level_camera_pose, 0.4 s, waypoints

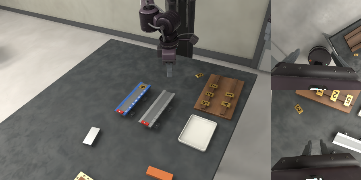R 66 533 667, 0 100 0, -16 0 -99, 28. L 493 455 726, 0 100 0, -96 0 -30, 110. Camera 603, -9 68 73, 99 14 0
R517633417500600500484500401028 L623614432500600500404500470110

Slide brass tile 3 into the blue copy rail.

R547635426500600500532500405028
